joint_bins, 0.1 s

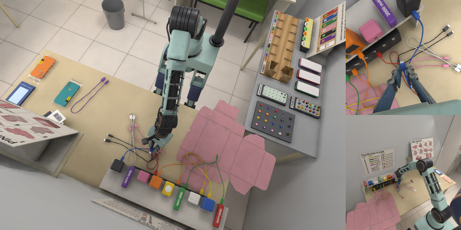R joints 1 42 10 97 -27 31 48, 614 27 115, 24 -10 -97, -36 -93 1, 15. Torso joints 381. Base. Camera 819 102 1105, -38 -4 -92, -34 93 10

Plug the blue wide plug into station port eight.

134 139 136 116 126 131 107 14 128 128 128 128
